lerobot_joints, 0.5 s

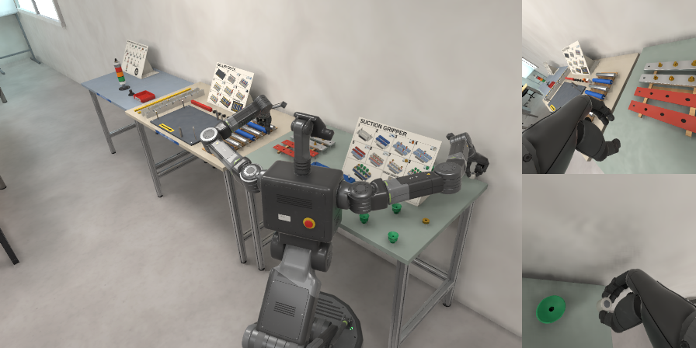R joints 108 62 -106 61 66 -66 59, 589 -606 920, 0 0 -100, 60 -80 0, 19, tips 14 27 125, 24 62 126, 6 61 125, -10 40 61, -21 39 56. L joints 115 63 -89 99 68 -90 63, 539 383 1044, 0 -1 -100, -87 -50 0, 33, tips 15 -23 124, 23 -71 125, 6 -71 125, -10 -40 66, -22 -39 60. Torso joints 223. Base. Camera -1194 -499 2066, 73 40 -55, 42 -90 -11
{"right_j1.pos": 107.9, "right_j2.pos": 61.8, "right_j3.pos": -106.3, "right_j4.pos": 61.2, "right_j5.pos": 66.4, "right_j6.pos": -65.9, "right_j7.pos": 59.0, "right_grip.pos": 20, "right_thumb_x.pos": 14.3, "right_thumb_y.pos": 27.3, "right_thumb_z.pos": 124.5, "right_index_x.pos": 23.9, "right_index_y.pos": 62.1, "right_index_z.pos": 125.8, "right_middle_x.pos": 6.0, "right_middle_y.pos": 61.1, "right_middle_z.pos": 125.0, "right_ring_x.pos": -10.1, "right_ring_y.pos": 39.9, "right_ring_z.pos": 61.4, "right_little_x.pos": -21.4, "right_little_y.pos": 39.5, "right_little_z.pos": 55.6, "left_j1.pos": 115.2, "left_j2.pos": 63.4, "left_j3.pos": -89.0, "left_j4.pos": 99.2, "left_j5.pos": 68.0, "left_j6.pos": -89.7, "left_j7.pos": 62.8, "left_grip.pos": 35, "left_thumb_x.pos": 15.0, "left_thumb_y.pos": -22.5, "left_thumb_z.pos": 124.4, "left_index_x.pos": 23.2, "left_index_y.pos": -71.3, "left_index_z.pos": 125.5, "left_middle_x.pos": 6.4, "left_middle_y.pos": -70.6, "left_middle_z.pos": 125.4, "left_ring_x.pos": -10.0, "left_ring_y.pos": -40.1, "left_ring_z.pos": 65.9, "left_little_x.pos": -21.5, "left_little_y.pos": -38.9, "left_little_z.pos": 59.5, "t1.pos": 222.9, "forward.pos": 0.0, "left.pos": 0.0, "turn_left.pos": 0.0}

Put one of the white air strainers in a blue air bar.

{"right_j1.pos": 123.0, "right_j2.pos": 73.5, "right_j3.pos": -106.1, "right_j4.pos": 87.5, "right_j5.pos": 63.2, "right_j6.pos": -84.7, "right_j7.pos": 65.4, "right_grip.pos": 5, "right_thumb_x.pos": 16.3, "right_thumb_y.pos": 36.8, "right_thumb_z.pos": 122.5, "right_index_x.pos": 22.9, "right_index_y.pos": 55.1, "right_index_z.pos": 123.8, "right_middle_x.pos": 6.0, "right_middle_y.pos": 58.2, "right_middle_z.pos": 124.2, "right_ring_x.pos": -10.0, "right_ring_y.pos": 41.6, "right_ring_z.pos": 57.9, "right_little_x.pos": -21.6, "right_little_y.pos": 41.3, "right_little_z.pos": 52.3, "left_j1.pos": 115.4, "left_j2.pos": 63.3, "left_j3.pos": -88.9, "left_j4.pos": 99.0, "left_j5.pos": 68.1, "left_j6.pos": -89.9, "left_j7.pos": 62.7, "left_grip.pos": 35, "left_thumb_x.pos": 15.1, "left_thumb_y.pos": -21.7, "left_thumb_z.pos": 124.4, "left_index_x.pos": 23.2, "left_index_y.pos": -71.3, "left_index_z.pos": 125.5, "left_middle_x.pos": 6.4, "left_middle_y.pos": -70.7, "left_middle_z.pos": 125.4, "left_ring_x.pos": -10.0, "left_ring_y.pos": -40.0, "left_ring_z.pos": 65.9, "left_little_x.pos": -21.3, "left_little_y.pos": -38.9, "left_little_z.pos": 59.6, "t1.pos": 221.3, "forward.pos": -0.2, "left.pos": 0.0, "turn_left.pos": 0.0}
